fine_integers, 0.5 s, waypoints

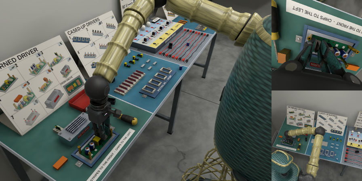R 586 202 40, -1 0 -100, 3 100 0, 18. Base. Camera 197 647 726, 37 -69 -62, -87 -49 3
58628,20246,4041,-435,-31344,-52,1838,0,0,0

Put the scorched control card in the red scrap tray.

58621,20261,4057,-427,-31345,-64,0,-3,3,0
